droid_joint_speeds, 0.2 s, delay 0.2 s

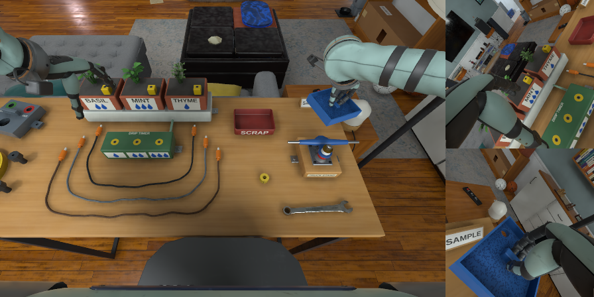R joints 76 62 -80 93 92 -109 153, 553 -335 98, 0 3 -100, 40 -92 -3, 7, tips 13 29 104, 20 49 105, 5 48 105. L joints 69 97 -59 131 98 -65 58, 432 272 230, 0 0 -100, -95 32 0, 81, tips 13 10 103, 20 -89 104, 5 -89 105. Torso joints 350. Base. Head 0 54. Camera 107 1 539, 54 0 -84, 0 -100 0

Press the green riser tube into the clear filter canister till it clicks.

[-0.02, 0.41, 0.30, 0.44, -0.18, 0.49, -1.23, 1.00, 0.000, 0.000, 0.000, 0.000, 0.000, 0.000, 0.000, 0.000, 0.000, 0.00, 0.00, 0.00, 0.00, 0.00, 0.00, 0.00, 0.00, 0.000, 0.000, 0.000, 0.000, 0.000, 0.000, 0.000, 0.000, 0.000, 0.000, 0.000, 0.000, 0.00, 0.00, 0.00]
